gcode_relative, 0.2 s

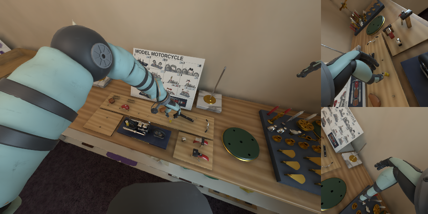R 377 -458 1148, 0 1 -100, 100 0 0, 81, tips 13 -10 103, 18 89 104, 3 90 105. L 481 -78 859, 0 8 -100, -1 100 8, 22, tips 13 -22 104, 20 -57 105, 5 -57 105. Base. Head -2 44. Camera 138 -9 1364, 63 -2 -78, -3 -100 0

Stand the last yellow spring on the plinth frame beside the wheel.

T1 G91 G1 X0.5 Y1.5 Z0.5
T2 G91 G1 X0.9 Y-0.8 Z-4.0 A0.0 B0.0 C0.0 S22.9
